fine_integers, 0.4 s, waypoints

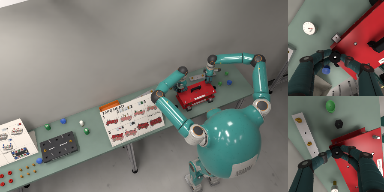R 498 -153 974, 0 1 -100, -95 31 1, 20, tips 0 -18 144, 12 19 146, -12 19 146. L 493 90 973, 1 1 -100, -72 -69 -1, 20, tips 0 19 144, 12 -18 146, -12 -19 146. Base. Camera -489 721 2639, 52 -18 -83, -38 -93 -4
49771,-15260,97371,-18419,25425,134,2024,0,-1837,14411,1152,1901,14619,-1151,1892,14612,49273,9007,97327,-28758,12336,-104,2022,0,1852,14414,1152,-1827,14622,-1151,-1933,14615,0,0,0

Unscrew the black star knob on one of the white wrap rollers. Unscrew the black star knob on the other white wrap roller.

49585,-15184,97571,-28021,13998,25,598,0,1936,11832,1151,-1429,12887,-1152,-1598,12819,49273,9007,97527,-31237,-2378,-170,571,0,-2110,11738,1151,1573,12828,-1151,1558,12823,-10,-10,1
